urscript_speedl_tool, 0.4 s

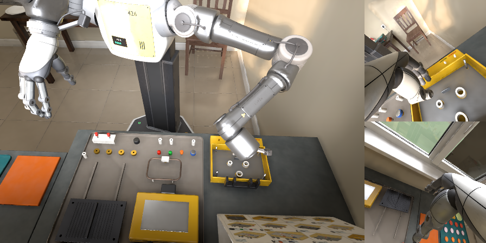R -319 393 412, 0 100 0, -30 0 -95, 104, tips 9 -10 133, 25 112 135, 7 113 135, -11 113 131. L 206 740 472, 2 100 4, -8 4 -100, 19, tips 16 -33 135, 26 -68 135, 7 -68 136, -11 -44 71. Base. Camera 836, 0 77 64, 100 0 0

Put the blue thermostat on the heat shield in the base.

speedl(in_tool([0.000, 0.000, 0.000, 0.00, 0.00, 0.00]), a=5) # right
rq_move(0) # right
set_thumb([0.000, 0.000, 0.000]) # right
set_index([0.000, 0.000, 0.000]) # right
set_middle([0.000, 0.000, 0.000]) # right
set_ring([0.000, 0.000, 0.000]) # right
speedl(in_tool([-0.211, -0.014, -0.052, -0.07, -0.01, -0.14]), a=5) # left
rq_move(177) # left
set_thumb([-0.002, 0.009, -0.003]) # left
set_index([0.000, -0.007, 0.000]) # left
set_middle([0.000, -0.010, 0.000]) # left
set_ring([0.000, 0.000, 0.000]) # left
set_base([0.000, 0.000, 0.000])
